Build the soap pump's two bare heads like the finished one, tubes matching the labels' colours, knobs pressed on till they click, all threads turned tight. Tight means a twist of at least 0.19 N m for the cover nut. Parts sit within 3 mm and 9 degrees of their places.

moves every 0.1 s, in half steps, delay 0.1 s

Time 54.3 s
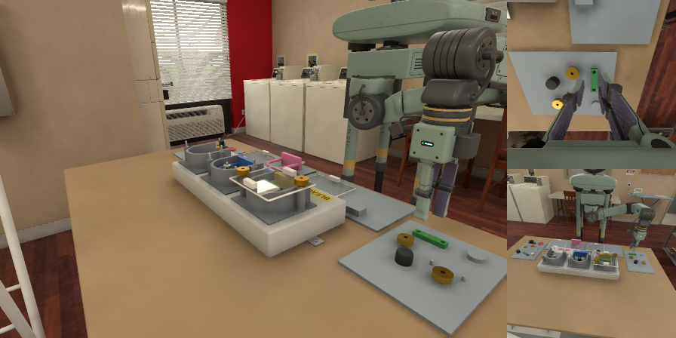C520 R576562362500600501582500557025e648515414

R507504496
hold
hold
R500524500
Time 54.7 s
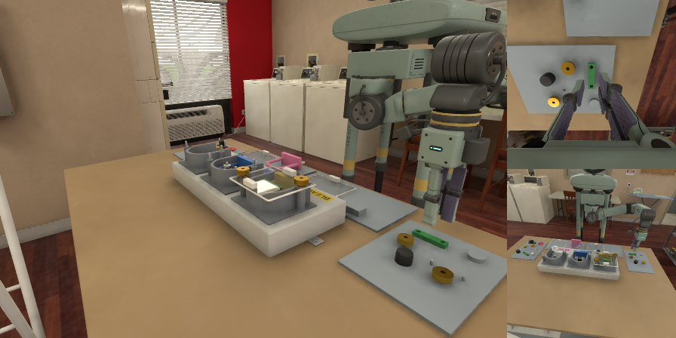C520 R577563361500600500583500556025e649515415

R500548500502498500500
R500552500
R498538500
R500520502
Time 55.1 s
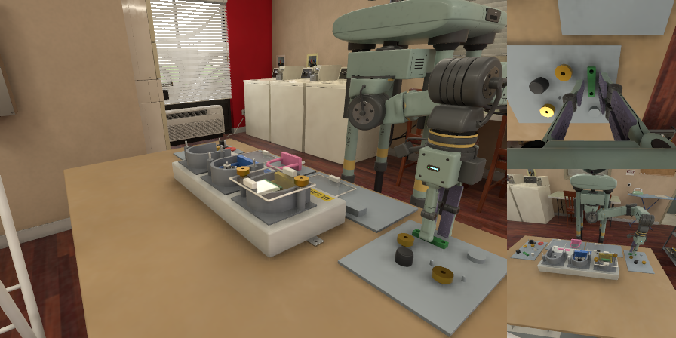C520 R577573361500600501582500557025e650520414

hold
hold
R500500500500500500483
hold
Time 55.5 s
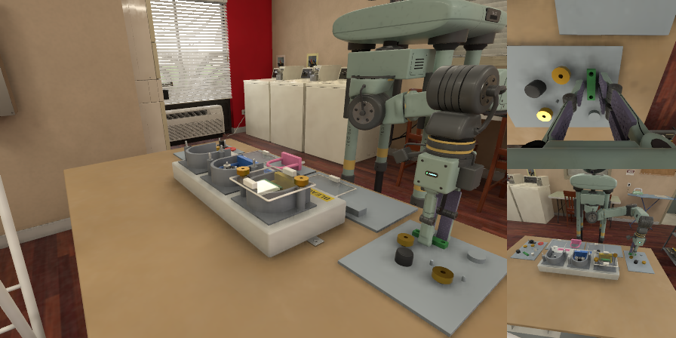C520 R577573361500600500582500557024e650520414

hold
hold
hold
hold
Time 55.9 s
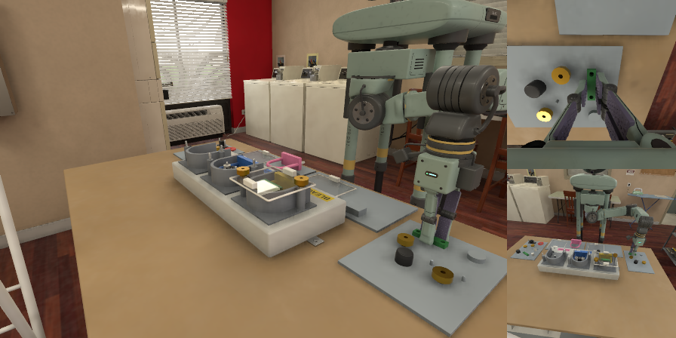C520 R577573361500600500582500557014e650520414

hold
hold
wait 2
R498476500
R491452502
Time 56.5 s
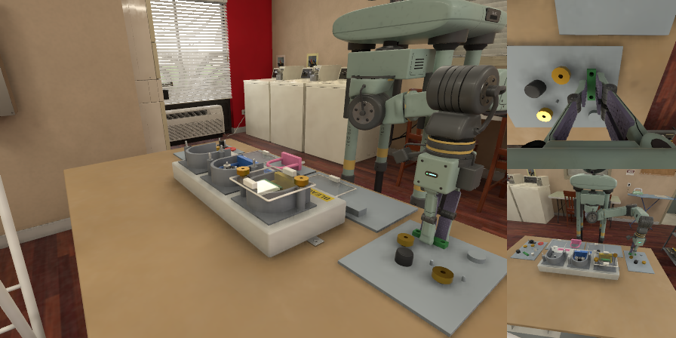C520 R577571361500600500582500557013e650519414

R469440517
R443440531
R426442539
R422448542500500500500
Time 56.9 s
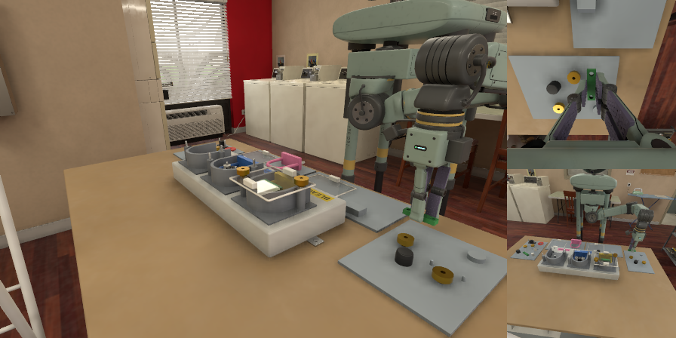C520 R566558367500600500582500557013e644512411

R417450543
R417452543
R417452545
R416456547
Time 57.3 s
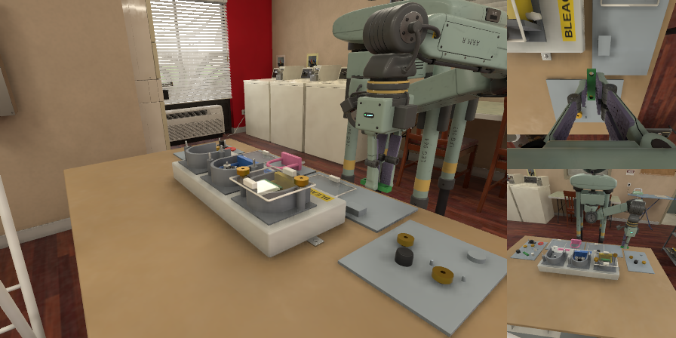C520 R548548377500600500582500557013e632504407

R412464546
R410474548
R407484549
R407494549e420502472
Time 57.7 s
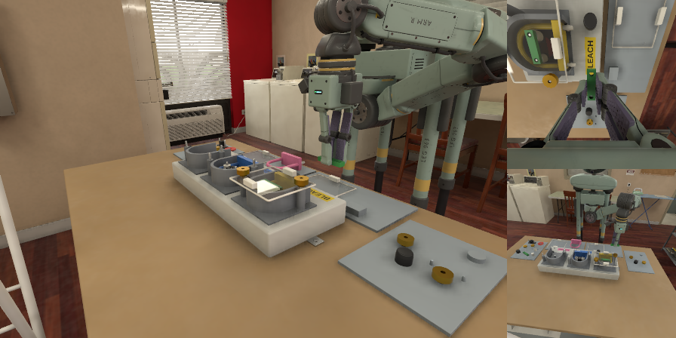C520 R531542386500600500582500557013e616498403

R407498549e418510474
R405500551
R407500549
R407500551
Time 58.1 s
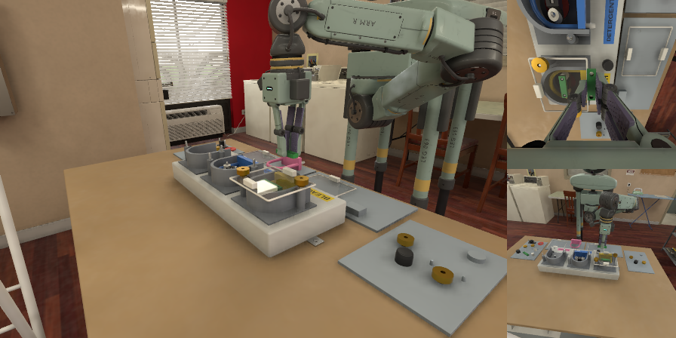C520 R511541397501600500582499557013e597498399

R407500549e405516491
R410502548e407522493
R422514540e421514501
R440522535
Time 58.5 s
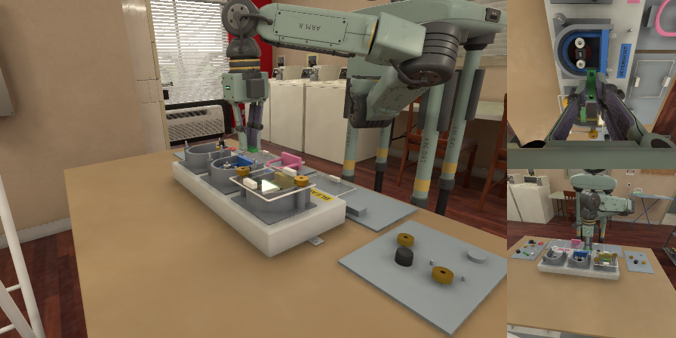C520 R491542408501600500582499557013e577500398

R467528519
R488528505
R500524498
R502518499
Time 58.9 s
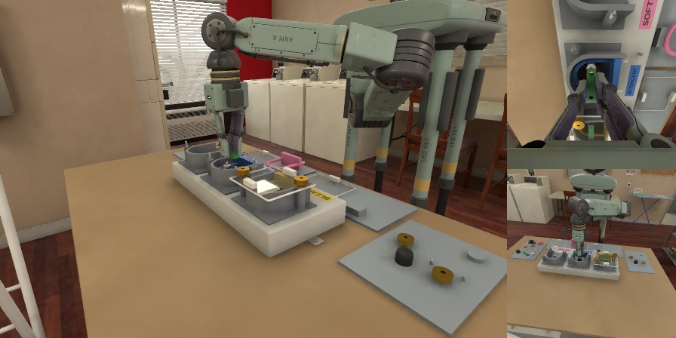C520 R485547412500600500582500557013e573503398

R500512500
hold
hold
hold
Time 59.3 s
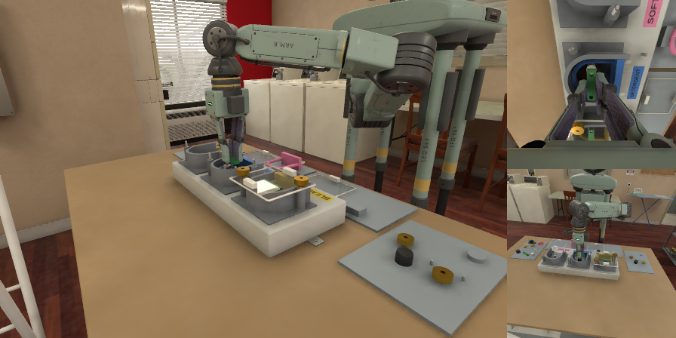C520 R485550412500600500582500557013e573503398

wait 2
R500504500
R500508500
R500510500
R500508500
R500508500
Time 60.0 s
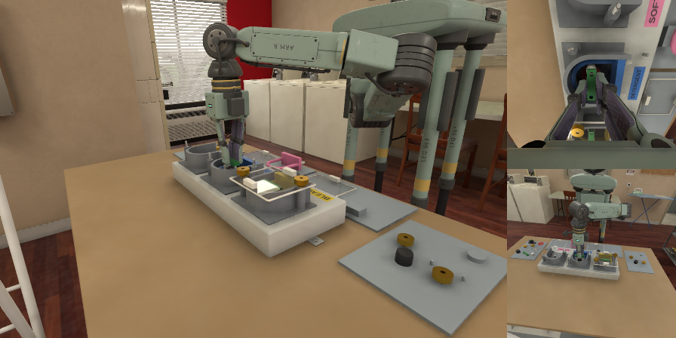C520 R485551412500600500582500557013e573504397

R500508500
R500508500
R500508500
hold
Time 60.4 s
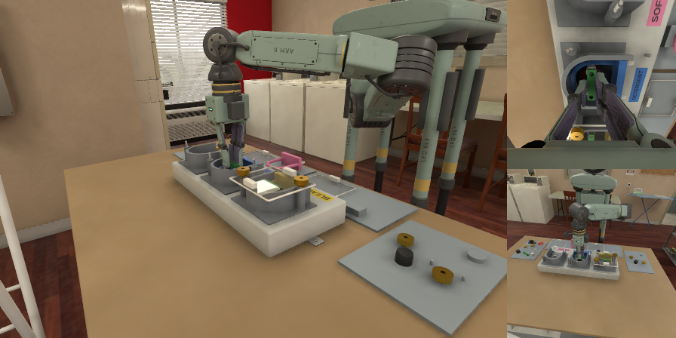C520 R485553412500600500582500557013e573505397

hold
hold
hold
R500500500500500500510
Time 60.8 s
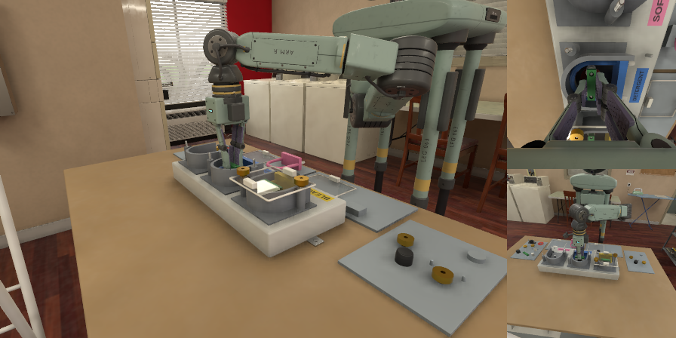C520 R485553412500600500582500557013e573505397

R500500500500500500507
hold
hold
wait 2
R502476500
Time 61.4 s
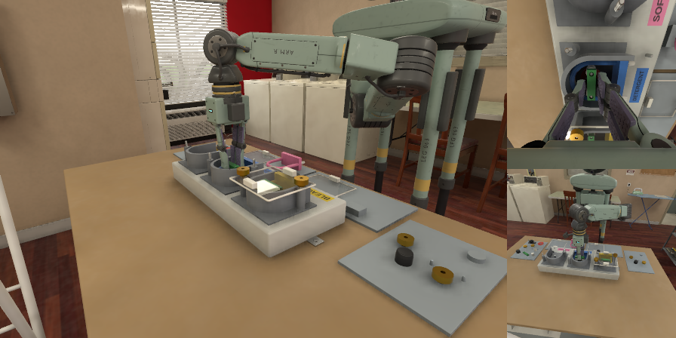C520 R485553412500600500582500557020e573505397

R508450502
R529442507
R553454511500500500540
R575472514500500500540
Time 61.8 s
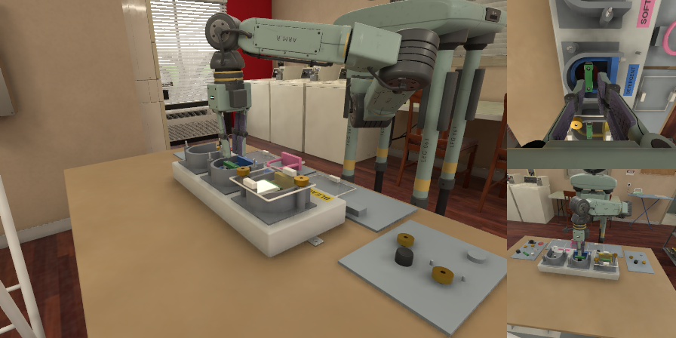C520 R491543413500600500582500557021e579500398

R582492518500500500540
R586500519500500498540
R588502520500500498540
R585504521502500499540
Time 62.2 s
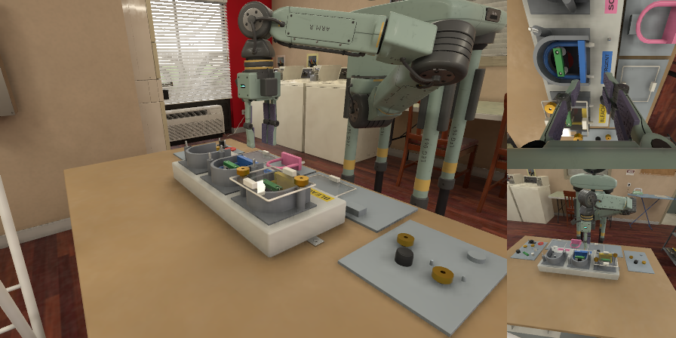C520 R507541416499600499582501557048e596500398

R587510522502500499540
R586520519500500498540
R578534517500500498540
R568552515502500499540
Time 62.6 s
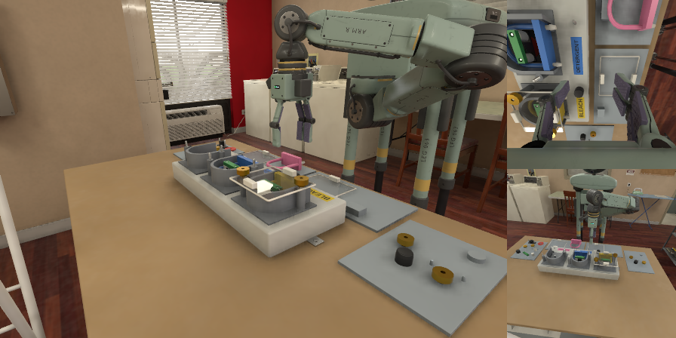C520 R526545420499600499582501557084e614504399

R557564512502500499532
R550574512
R543572511
R535562509
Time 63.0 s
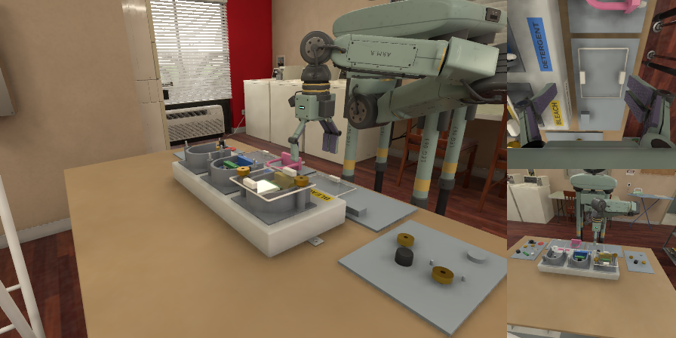C520 R539561423500600500582500557120e625513400

R525546506e529520507
R514524503
R504508501
hold
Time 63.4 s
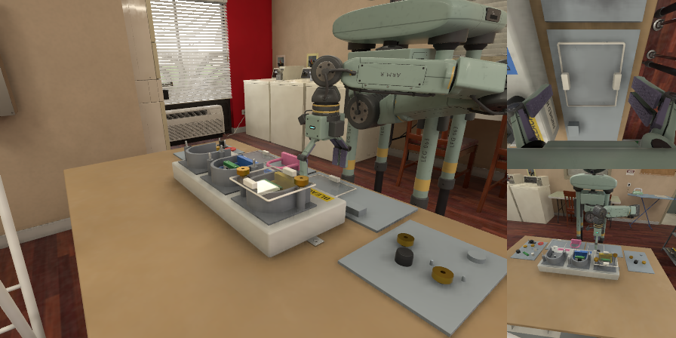C520 R542567424500600500582500557120e629516401

hold
R500518500
R500536498
R500538498
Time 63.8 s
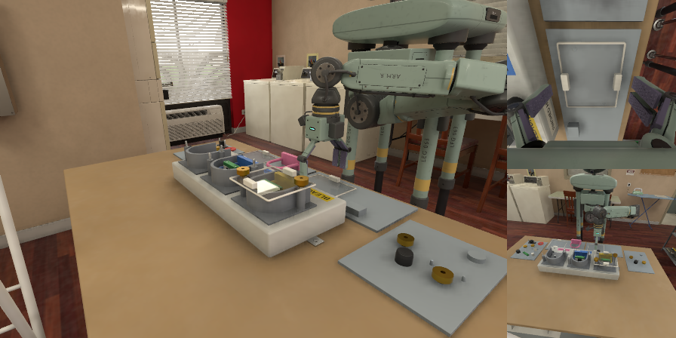C520 R542570424500600500582500557120e629518400

R500530500
R500516500
hold
R500500500
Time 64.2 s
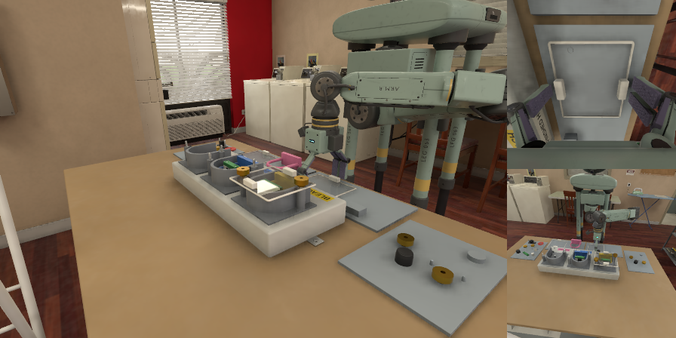C520 R542575424500600500582500557120e629520400

R500500500500500500480
hold
hold
hold
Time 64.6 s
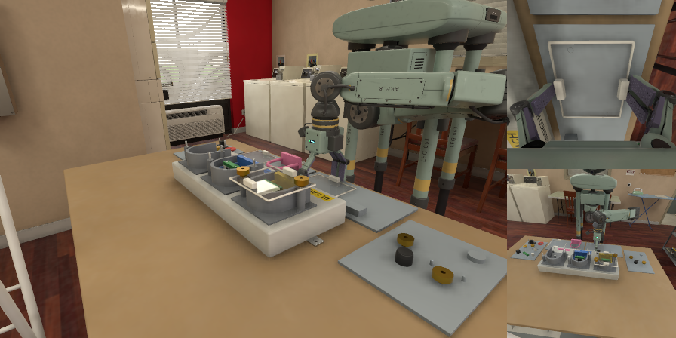C520 R542575424500600500582500557108e629520400

hold
hold
hold
R500500500500500500490
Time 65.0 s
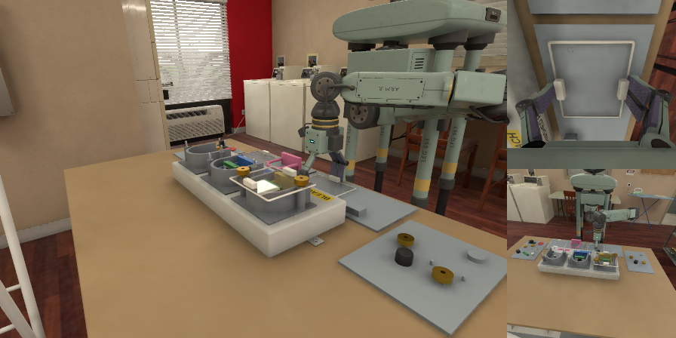C520 R542575424500600500582500557107e629520400

hold
hold
hold
hold
R500478500
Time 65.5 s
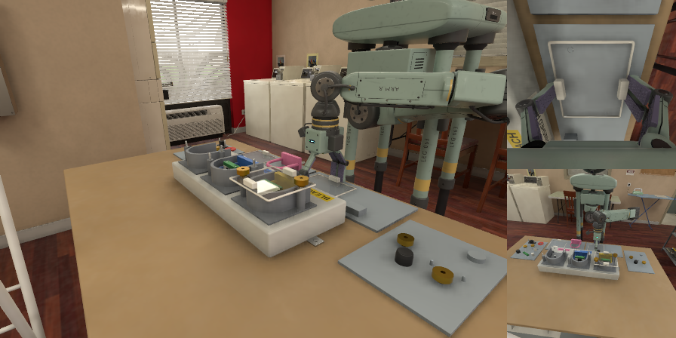C520 R542575424500600500582500557107e629520400

R498452500
R496428499
R490412498
R475410494
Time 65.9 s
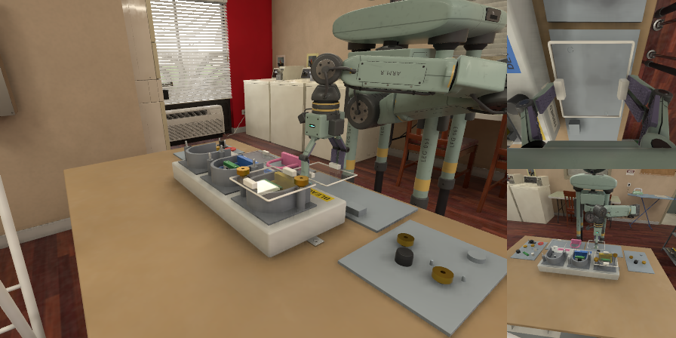C520 R541561424500600500582500557107e628513401

R457416491
R435430486
R420450482
R406464479
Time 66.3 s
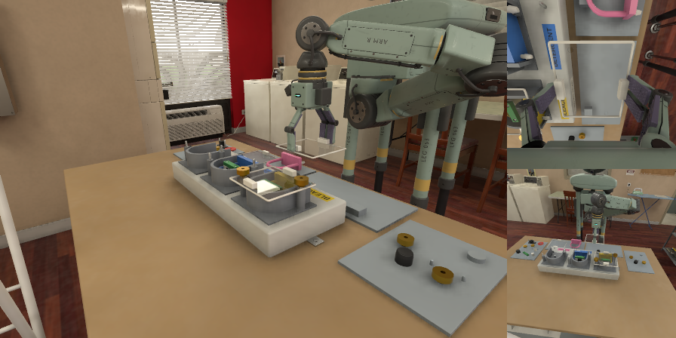C520 R526545420501600501582499557107e614504399

R402478478
R400486477
R399492477
R400494477
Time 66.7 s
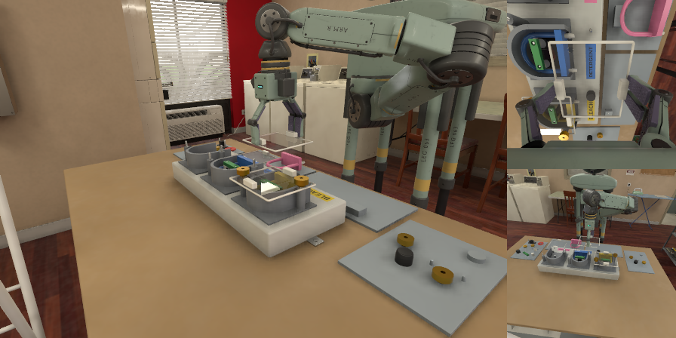C520 R504541416501600501582499557107e593500398

R402496478
R410500480
R424506481
R453514488
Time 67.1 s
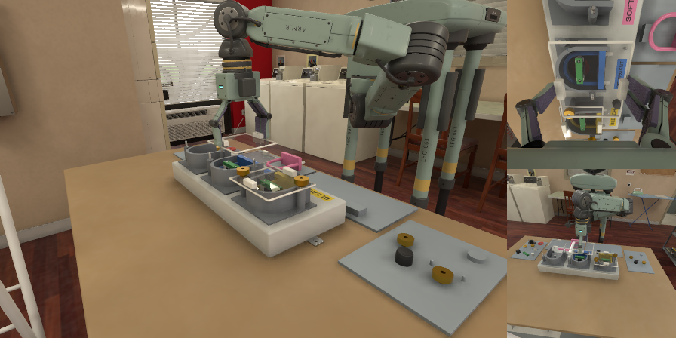C520 R488541412501600501582499557107e575500399

R479522495
R495522497
R500518498
R500510500
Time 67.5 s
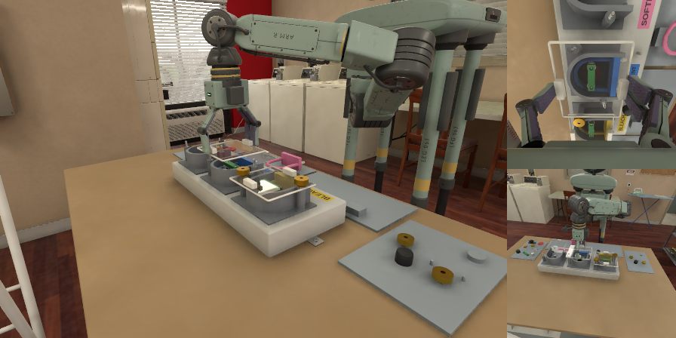C520 R485546411500600500582500557107e573502398

R500504500
hold
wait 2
R500502500
R500506500
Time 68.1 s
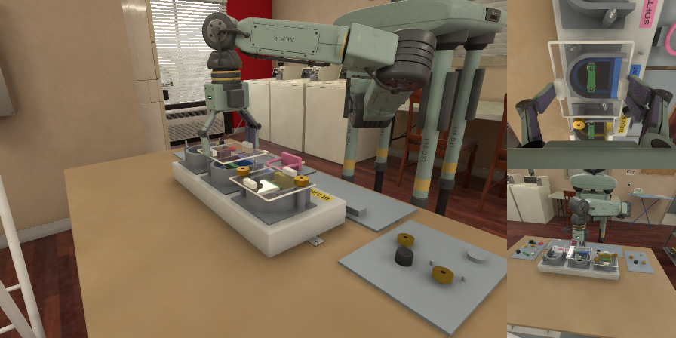C520 R485546411500600500582500557107e573502398

R500510500
R500510500
R500510500
R500510500
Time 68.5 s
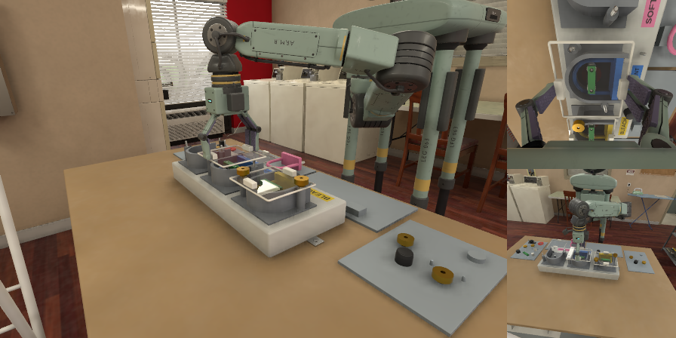C520 R485549411500600500582500557107e573503398

R500510500
R500508500
R500508500
R500508500
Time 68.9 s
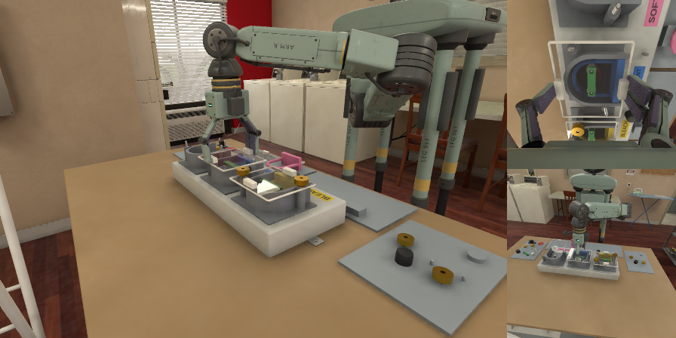C520 R485551411500600500582500557107e573504397

R500508500
R500508500
hold
hold
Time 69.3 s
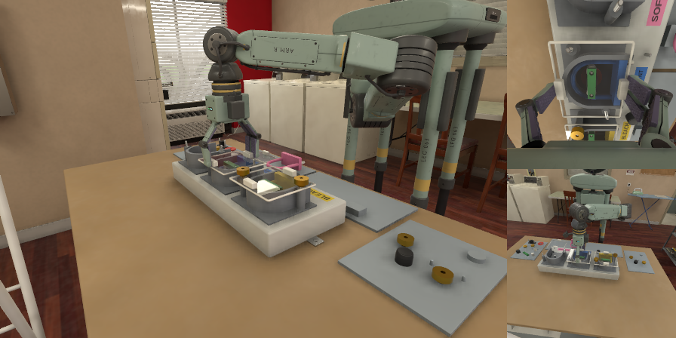C520 R485552411500600500582500557107e573505397

R500500500
hold
R500500500500500500510
hold
hold
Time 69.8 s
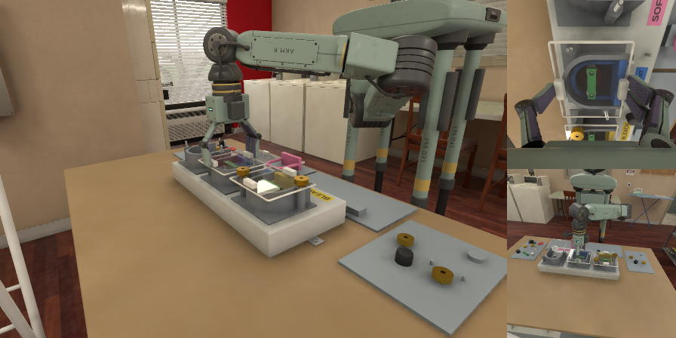C520 R485553411500600500582500557117e573505397

hold
hold
hold
R502476500500496500500
R507452496500490500500
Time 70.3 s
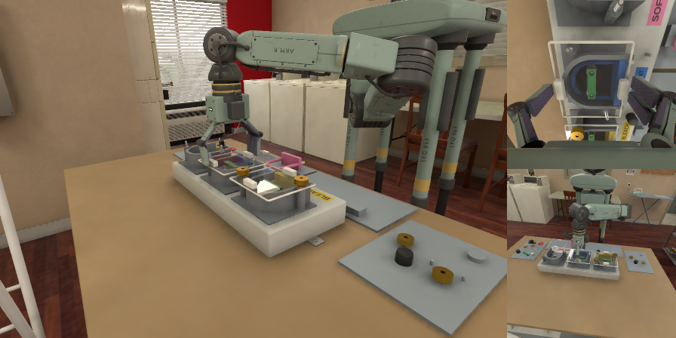C520 R485551411500600500582500558117e573504397

R531448481500478500500
R557458462500466500460
R574476450500460500460e576478502
R581492448500460498460e584486502
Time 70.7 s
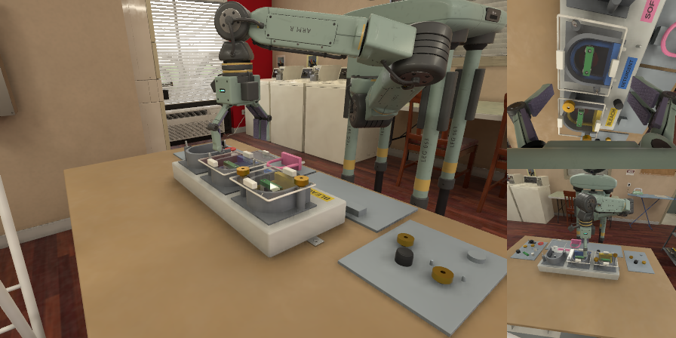C520 R496542404499600500567501574114e584498398

R585500447500460498460e586492503
R586500445500460500460e583496506
R584500444500462500460e580498509
R581500446502462499460e573498514
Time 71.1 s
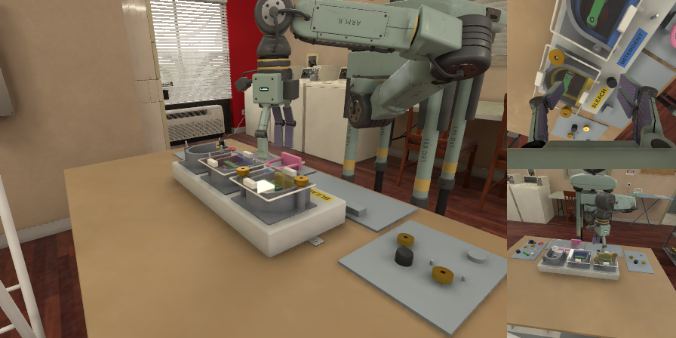C520 R514542393499600500542501591080e603497400

R584500444502460499460
R586502445500460498465
R586504445498460500500
R581510448500462500500e560532507
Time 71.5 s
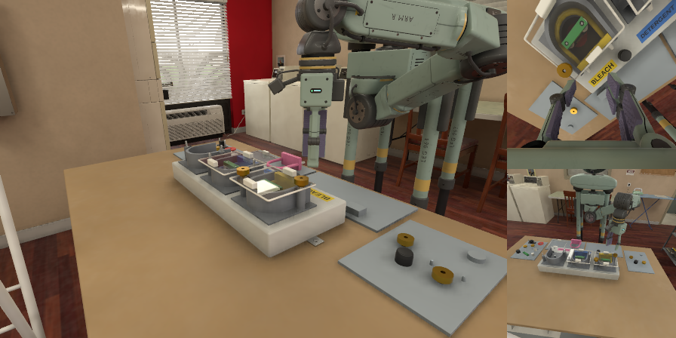C520 R532542380499600500513500599043e619497404

R578524449500462498500e555542501
R578538449500460498500
R573546454499462498500
R569552455498462500500
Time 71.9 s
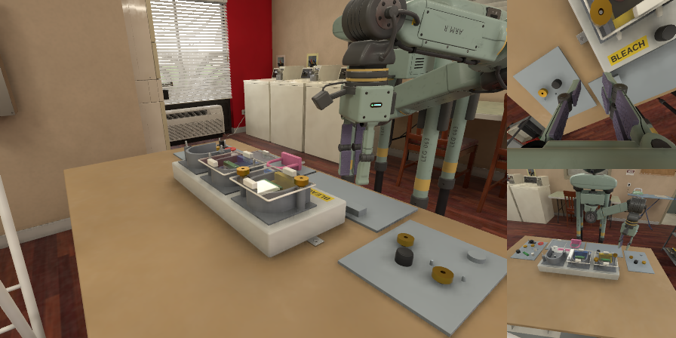C520 R549549369500600500483500599036e631505405

R566556457500462500500
R564556458500462500500
R551544467500470500500
R536530478500480500500
